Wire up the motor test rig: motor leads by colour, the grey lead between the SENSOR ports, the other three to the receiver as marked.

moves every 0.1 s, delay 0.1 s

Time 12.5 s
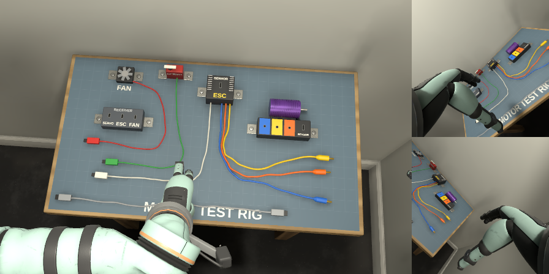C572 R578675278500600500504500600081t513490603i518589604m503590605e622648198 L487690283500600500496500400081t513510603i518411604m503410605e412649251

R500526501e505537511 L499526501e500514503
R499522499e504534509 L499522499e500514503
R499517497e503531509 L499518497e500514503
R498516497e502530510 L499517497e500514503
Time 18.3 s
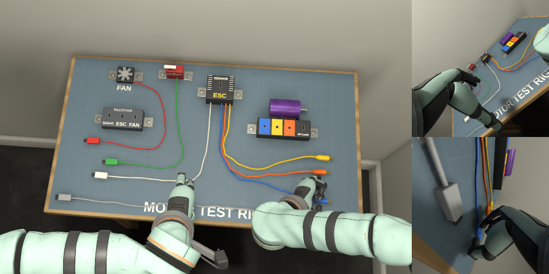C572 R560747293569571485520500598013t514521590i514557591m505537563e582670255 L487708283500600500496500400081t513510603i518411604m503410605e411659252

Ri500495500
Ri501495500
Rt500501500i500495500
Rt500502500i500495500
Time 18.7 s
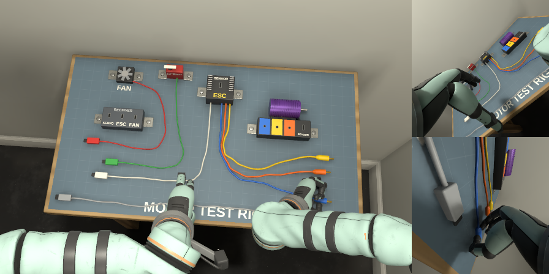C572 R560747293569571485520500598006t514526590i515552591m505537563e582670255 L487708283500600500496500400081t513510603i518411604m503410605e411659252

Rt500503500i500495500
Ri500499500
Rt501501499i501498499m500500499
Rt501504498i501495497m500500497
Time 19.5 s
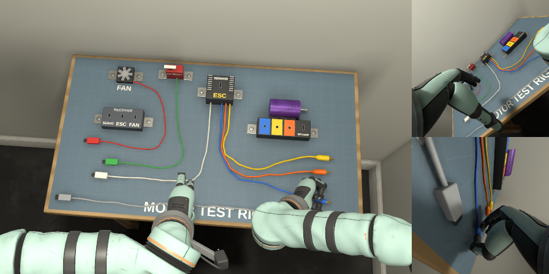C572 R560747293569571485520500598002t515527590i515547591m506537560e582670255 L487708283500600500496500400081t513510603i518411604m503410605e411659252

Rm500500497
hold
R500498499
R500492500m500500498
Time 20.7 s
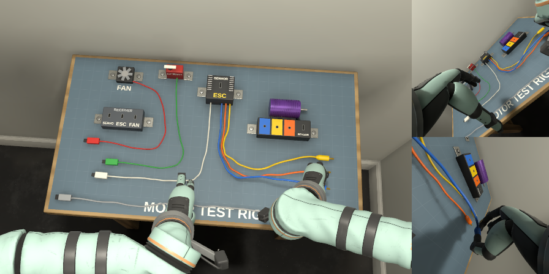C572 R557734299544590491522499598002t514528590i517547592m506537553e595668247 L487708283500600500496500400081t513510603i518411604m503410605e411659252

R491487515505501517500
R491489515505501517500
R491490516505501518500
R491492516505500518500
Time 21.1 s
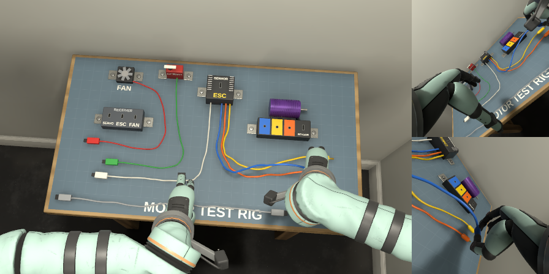C572 R552729306519598498523498597002t514528590i517547592m506537553e601672244 L487708283500600500496500400081t513510603i518411604m503410605e411659252

R491493516505500517500
R490494516505501517500
R490495516505501517500
R490497517505500517500
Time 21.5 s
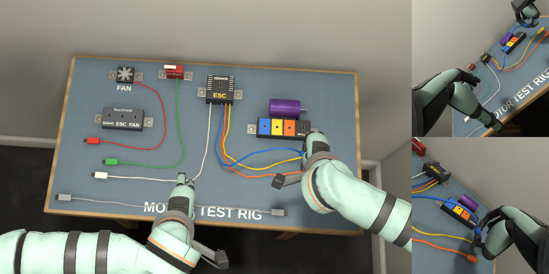C572 R547726314492600505525497597002t514528590i517547592m506537553e605678244 L487708283500600500496500400081t513510603i518411604m503410605e411659252

R490498517505500518500
R489499516505501518500t503507497i500492495m500501499
R489501516505501517500
R489503516505500517500
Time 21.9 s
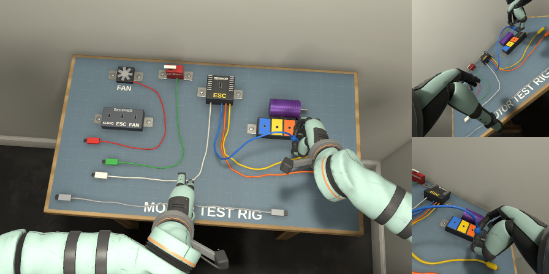C572 R542726323466593512526498596002t515528590i517547592m506537553e607684245 L487708283500600500496500400081t513510603i518411604m503410605e411659252

R489505516505501518500
R490508515505501518500
R490511513505500517500
R493512508505501517500
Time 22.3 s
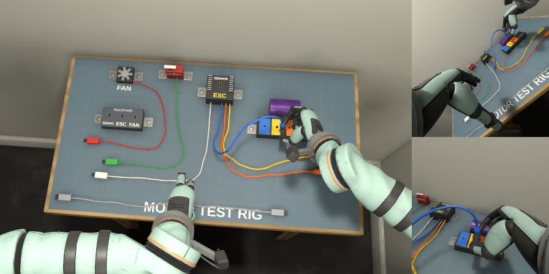C572 R537728330443580518528498596003t516527591i516547591m506538552e608693247 L487708283500600500496500400081t513510603i518411604m503410605e411659252

R496511503505501516500
R498506500503500510500
hold
R499499499501500501500
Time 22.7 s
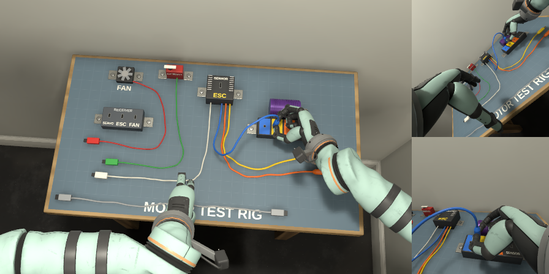C572 R534733333428565523529499596003t516527591i516547591m506538552e610702246 L487708283500600500496500400081t513510603i518411604m503410605e411659252

Rt500508496i501493496
hold
hold
R495500501501501498500
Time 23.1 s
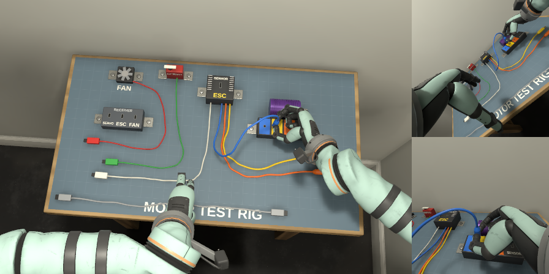C572 R534733333427564523529498596003t516527591i516547592m506538552e610703246 L487708283500600500496500400081t513510603i518411604m503410605e411659252

R490502503502501496500
R488502504502500495500
R489502504502500495500
R493502502
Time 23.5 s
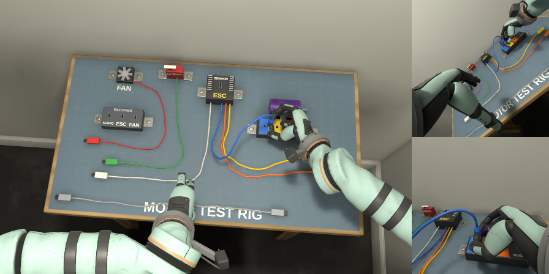C572 R531734335430567525529495595003t516527591i516547592m506538552e608703249 L487708283500600500496500400081t513510603i518411604m503410605e411659252

R498502500
R499502499
R499502498
R500502498
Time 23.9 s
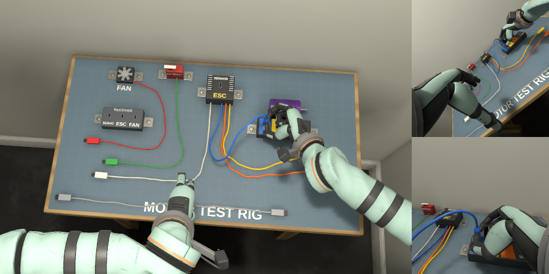C572 R529736336432569526529493595003t516527591i516547592m506538552e606704250 L487708283500600500496500400081t513510603i518411604m503410605e411659252

R500502499
R499502499
R499503499
R500502500
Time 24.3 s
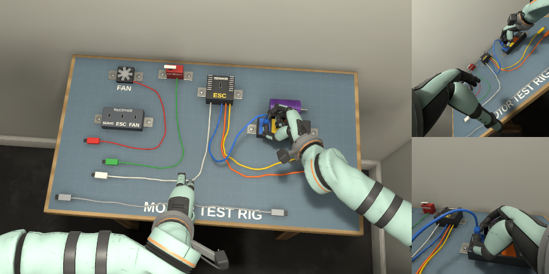C572 R529737336432569526529493595003t516527591i516547591m506538552e606705250 L487708283500600500496500400081t513510603i518411604m503410605e411659252

R500502500
hold
R500501499t498508496
hold
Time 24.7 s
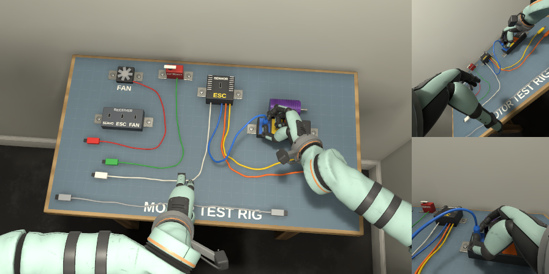C572 R529738336432569526529493595003t517527591i516547591m506538552e606706251 L487708283500600500496500400081t513510603i518411604m503410605e411659252

hold
hold
hold
hold
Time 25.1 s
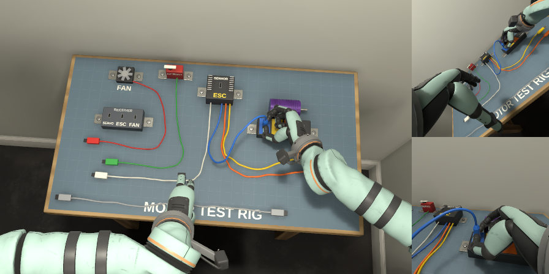C572 R529738335432569526529493595003t516527591i516547591m506538552e606706250 L487708283500600500496500400081t513510603i518411604m503410605e411659252

Rt500515492i502487492m500500501
R500500500501501500500t502523485i505480485m500500502
R500501500503501499500t502527481i505477481m500500501
R500502500505500498500t503528480i505477480
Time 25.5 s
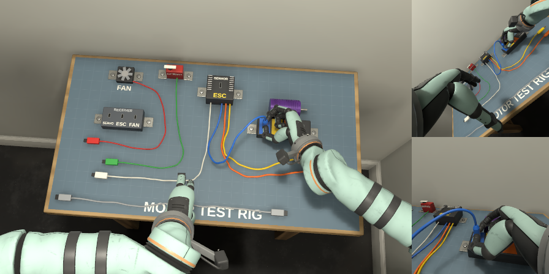C572 R529738335432568526530493595003t516527591i516547591m506538553e606706250 L487708283500600500496500400081t513510603i518411604m503410605e411659252

R500503500505500498500t503528479m500500499
R500505501505500498500i506477479
R500505501506500498500t503528478
R500506501506500498500
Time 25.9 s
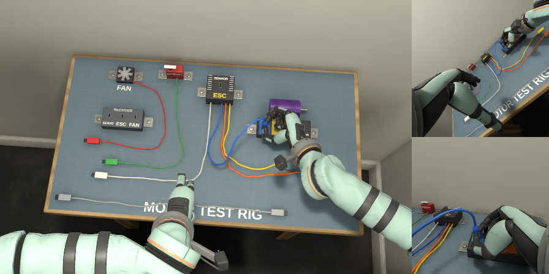C572 R529739335434568532529485594003t516527591i516546592m506538553e607708250 L487708283500600500496500400081t513510603i518411604m503410605e411660252

R500507501505500498500
R500508502505500498500
R500508502504500499500
R499507502e498513501
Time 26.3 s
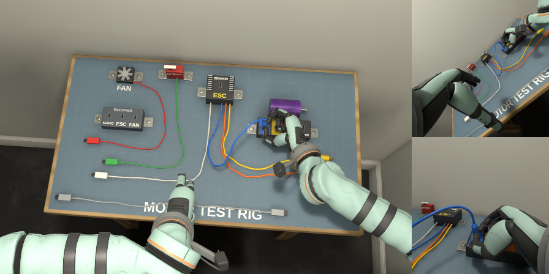C572 R530739335436567537528476593002t517527591i516546592m506538553e608712249 L487708282500600500496500400081t513510603i518411604m503410605e411660252

R499508503t501526480i506476478e497514501
R498508503t502524483i507475476e497514501
R497504499t502513497i506479480e497512501
R497502496t500502508i502489492e498511500
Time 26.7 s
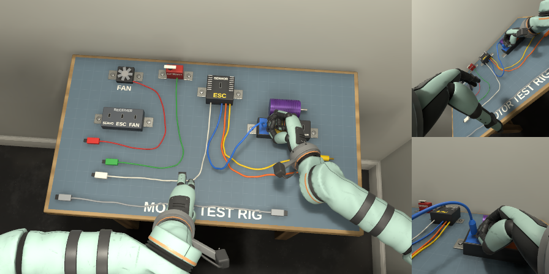C572 R530742337436566538529475592000t517547575i517537587m506538553e608716249 L487709284500600500496499400081t513510603i518411604m503410605e411660252

Rt499500509i502490494m500500501
Rt499496510i501494496m500500502
Rm500499503
Rt499497508i502492494
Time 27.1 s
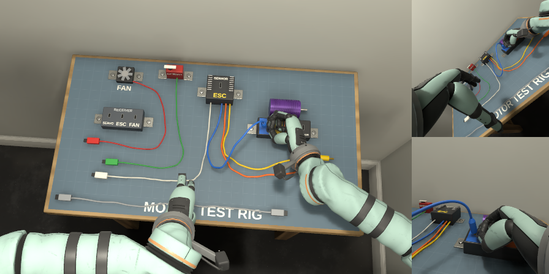C572 R531742336436566538529475592000t518547578i517539589m506538554e608718248 L487708283500600500496500400081t513510603i518411604m503410605e411659252

Rt499500506i502488491
R497500500t500501506i503487491
R497498500t500501505i503487490
Rt499495508i502493494m500500502
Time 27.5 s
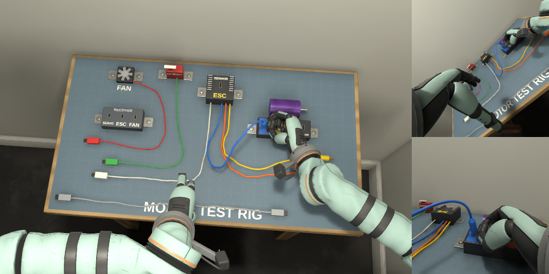C572 R531742336436566538529475592000t517548578i517539590m506537556e608718248 L487708283500600500496500400081t513510603i518411604m503410605e411660252

R496498499t497484511i499506499
Rt497479511i498515501m500500506
Rt497476511i498515501
Rt497475510
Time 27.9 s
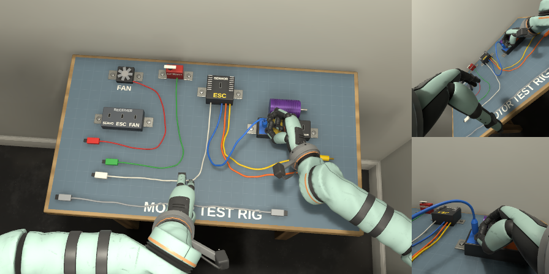C572 R530741336436566538529475592000t516541582i515549591m506536559e608717249 L487708283500600500496500400081t513510603i518411604m503410605e411659252

Rt497474508
Rt497479505
R499502500499500500500t496484503
R499499500494500502500
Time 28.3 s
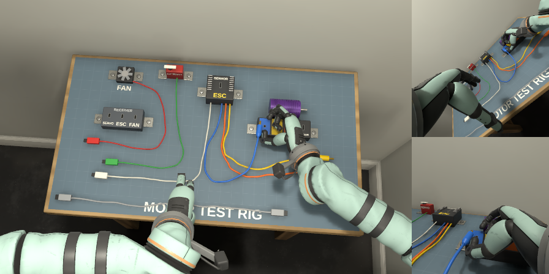C572 R530740336436566538529475593015t517519590i514555591m506537562e608717249 L487708283500600500496500400081t513510603i518411604m503410605e411659252

R498495499488500503500t496497501
R498491499486500504500t498506499
R499489499487500504500t500511498i501494498
R499491498492500503500t501518494i503485492m500500498
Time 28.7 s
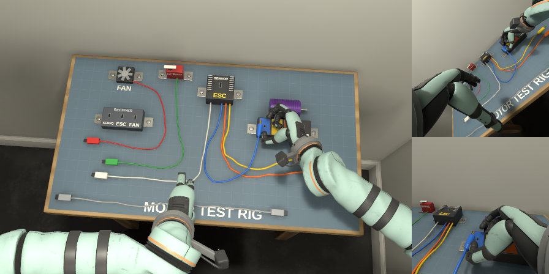C572 R529738336432568526529493595017t514516591i515555591m506537562e607711250 L487708283500600500496500400081t513510603i518411604m503410605e411659252

Rt503525488i505478485m500500497
Rt500498501i499506503m500500501
Rt499493503i497514507
Rt499492504m500500502
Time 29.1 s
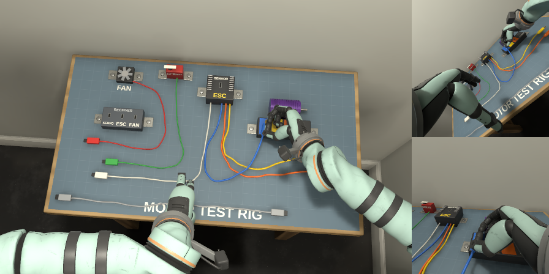C572 R529737335431568523530498595000t515529587i516545587m506537561e606709250 L487708283500600500496500400081t513510603i518411604m503410605e411659252

hold
Rt500499501
R500494498
R502489498
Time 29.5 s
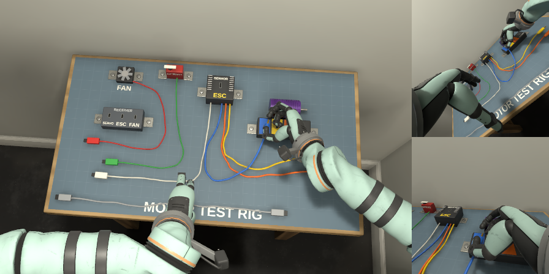C572 R529737335431568523530498596010t514523590i514556591m506537562e606709250 L487708283500600500496500400081t513510603i518411604m503410605e411659252

R503487498
R503487497
R501490498
hold
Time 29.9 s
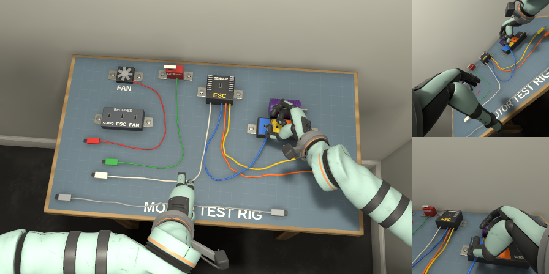C572 R531732335431568523530498595011t514523591i514556591m506537562e607706250 L487708283500600500496500400081t513510603i518411604m503410605e411659252

hold
Rt500502500i500499500
Rt501505500i501495500
hold
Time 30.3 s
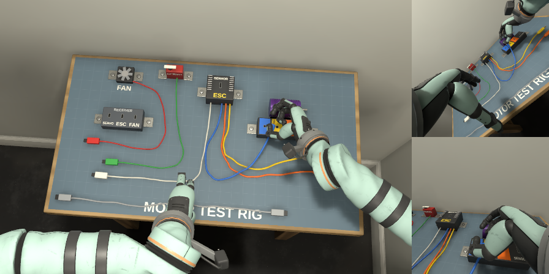C572 R531732335431568523530498595010t514524591i514556591m506537562e607706250 L487708283500600500496500400081t513510603i518411604m503410605e411659252

Ri500495500
Rt500502500i500495500
Ri500495500
Ri501495500
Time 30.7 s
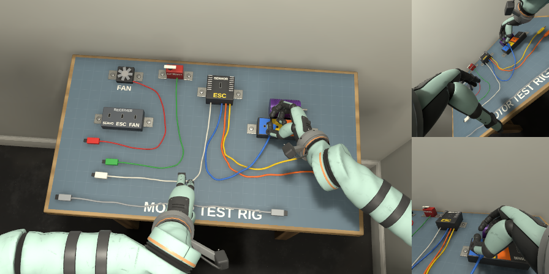C572 R531732335431568523530498596002t515528591i515549592m506537562e607706250 L487708283500600500496500400081t513510603i518411604m503410605e411659252

Rt500502500i501495500
Rt500504500i501495500
hold
Rt500504500
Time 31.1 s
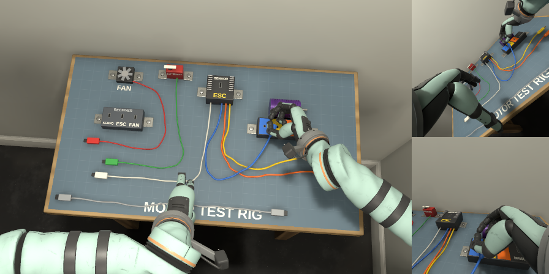C572 R531732335431568523530498596000t515531591i516544592m506537562e607706250 L487708283500600500496500400081t513510603i518411604m503410605e411659252

R500500499t500504500
R500501499t500505500
Rt500501499i500498499
Rt500502498i500497498m500500499
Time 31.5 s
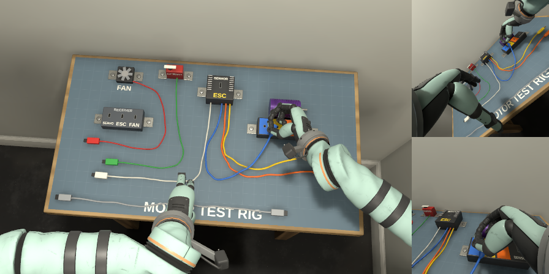C572 R531732335431568523530498595000t515534591i516543592m506537562e607706250 L487708283500600500496500400081t513510603i518411604m503410605e411659252

Rm500500497
hold
Rm500500497
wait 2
R499498498
Rm500500499
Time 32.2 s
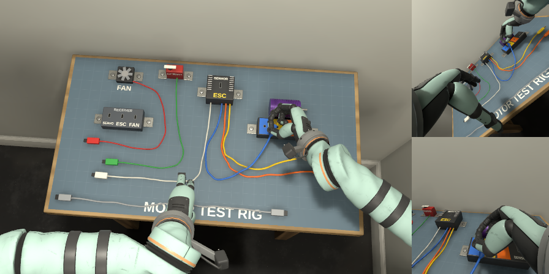C572 R531732335431568523530498596000t515533590i516542591m506537558e607706250 L487708283500600500496500400081t513510603i518411604m503410605e411659252

hold
hold
R497499500
R495499502
R496500501
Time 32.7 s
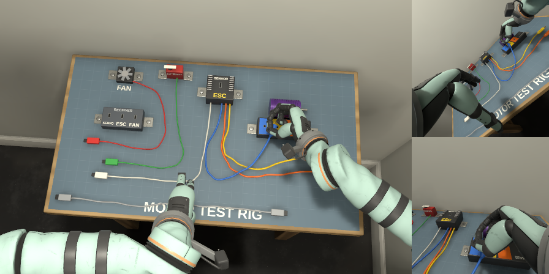C572 R530732335431568523530498596000t515533590i516542591m506537557e607706250 L487708283500600500496500400081t513510603i518411604m503410605e411659252

R498502499t500501499
R499503498
R500503499
R500503499
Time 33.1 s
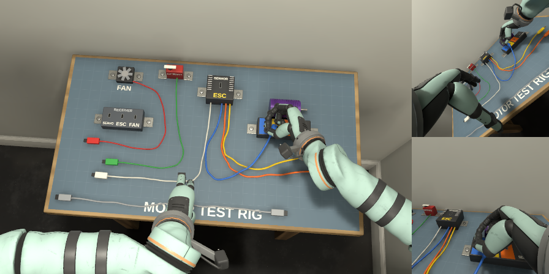C572 R529734335431568523530498595000t514533590i516542591m506537557e606707251 L487708283500600500496500400081t513510603i518411604m503410605e411659252

R499503499
R499503499
R499503499
R499503498
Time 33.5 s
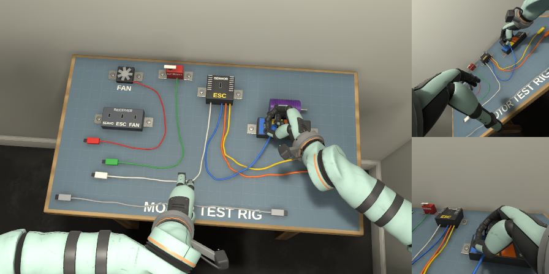C572 R529736335431568523530498596000t514533590i516542591m506537557e606708251 L487708283500600500496500400081t513510603i518411604m503410605e411659252

R500503498i500499499
R500501499
hold
hold
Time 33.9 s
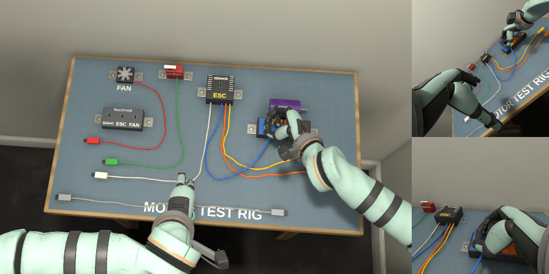C572 R529737335431568523530498596000t514533590i516542591m506537557e606709250 L487708283500600500496500400081t513510603i518411604m503410605e411659252

R499496499500499499500
R499493498501498497500t500498500i500503500m499500501
R499491498504494492500t500492501i499511501m499500502
R499491499506490486500t499488501i498515500m500501503
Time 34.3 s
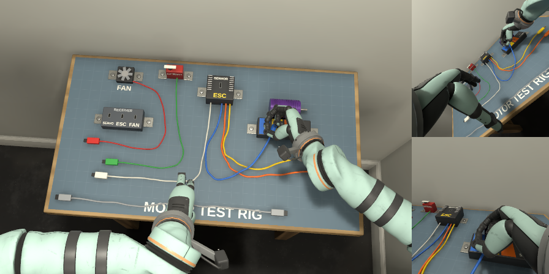C572 R529736335433571522527496596000t514532590i516544591m505537558e606708251 L487708283500600500496500400081t513510603i518411604m503410605e411659252

R499491499508487481500t500489501i498513500m500501503
R498491498509486478500t500493500m500500502
R498490498510485477500m500499503
R498491497510484477500t500500499m500499502
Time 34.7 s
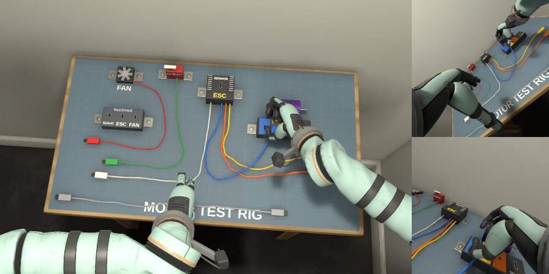C572 R529733335452585520503479598014t514521591i514558591m505537561e604701252 L487708283500600500496500400081t513510603i518411604m503410605e411659252

R498492497510484477500
R499492497510484476500i500499500
R499492496510484476500
R499493495510484477500
